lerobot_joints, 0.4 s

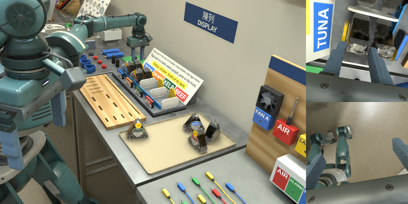R joints 165 58 -125 99 -49 116 -142, 324 -331 412, 0 0 -100, 0 -100 0, 110. L joints 83 109 -85 60 93 -90 -95, 147 769 113, 0 0 -100, -71 -70 0, 38. Torso joints 384. Base. Camera 591 -670 725, -20 84 -50, 96 27 7
{"right_j1.pos": 165.1, "right_j2.pos": 57.8, "right_j3.pos": -125.4, "right_j4.pos": 98.8, "right_j5.pos": -49.3, "right_j6.pos": 115.7, "right_j7.pos": -141.7, "right_grip.pos": 100, "left_j1.pos": 83.3, "left_j2.pos": 109.5, "left_j3.pos": -85.0, "left_j4.pos": 59.9, "left_j5.pos": 92.7, "left_j6.pos": -89.9, "left_j7.pos": -94.7, "left_grip.pos": 34, "t1.pos": 383.7, "forward.pos": 0.0, "left.pos": 0.0, "turn_left.pos": 0.0}

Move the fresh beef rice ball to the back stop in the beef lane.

{"right_j1.pos": 165.1, "right_j2.pos": 57.8, "right_j3.pos": -125.4, "right_j4.pos": 98.8, "right_j5.pos": -49.3, "right_j6.pos": 115.7, "right_j7.pos": -141.7, "right_grip.pos": 100, "left_j1.pos": 83.5, "left_j2.pos": 109.5, "left_j3.pos": -86.6, "left_j4.pos": 59.9, "left_j5.pos": 93.3, "left_j6.pos": -88.7, "left_j7.pos": -94.8, "left_grip.pos": 34, "t1.pos": 383.7, "forward.pos": 0.1, "left.pos": 0.0, "turn_left.pos": 0.0}
